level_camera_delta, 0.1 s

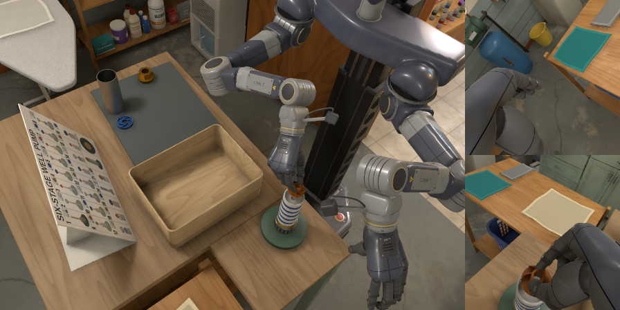R 207 874 536, 35 90 -25, -59 1 -81, 5, tips 15 32 124, 16 59 125, 7 45 63, -10 43 56, -22 42 51. L 305 796 273, 0 100 1, -21 0 98, 96, tips 15 12 123, 21 -106 124, 4 -106 125, -13 -107 122, -28 -104 102. Base. Camera 1126, 4 81 58, 100 -5 0

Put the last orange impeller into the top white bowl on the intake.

R499502498500507501495t501510497i501491497m500500500r500500500l500500500 L500500500
